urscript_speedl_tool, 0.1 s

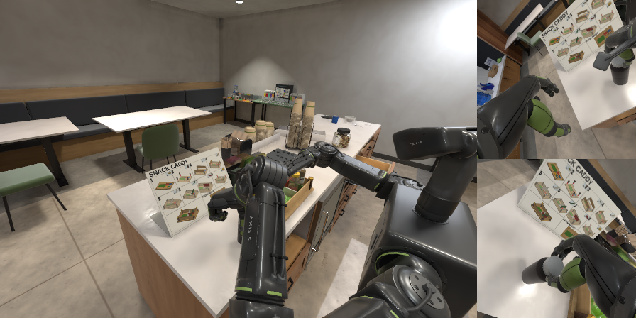R 50 524 633, 0 100 1, -75 0 67, 35, tips 15 21 124, 25 71 125, 6 71 125, -10 41 61, -21 39 55. L -11 387 413, 0 100 -1, 77 0 -63, 71, tips 15 -4 125, 24 -90 125, 7 -90 125, -10 -41 66, -22 -39 59. Base. Camera 888, 2 43 90, 100 -4 0

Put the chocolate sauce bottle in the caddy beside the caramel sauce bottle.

speedl(in_tool([0.000, 0.000, 0.000, 0.00, 0.00, 0.00]), a=5) # right
rq_move(203) # right
set_thumb([0.000, 0.009, -0.010]) # right
set_index([-0.010, -0.011, -0.008]) # right
set_middle([0.000, 0.000, 0.000]) # right
set_ring([0.001, -0.001, -0.021]) # right
set_little([-0.003, 0.010, -0.015]) # right
speedl(in_tool([0.000, 0.000, 0.000, 0.00, 0.00, 0.00]), a=5) # left
rq_move(67) # left
set_thumb([0.000, 0.000, 0.000]) # left
set_index([0.000, 0.000, 0.000]) # left
set_middle([0.000, 0.000, 0.000]) # left
set_ring([0.000, 0.000, 0.000]) # left
set_little([0.000, 0.000, 0.000]) # left
set_base([0.000, 0.000, 0.00])
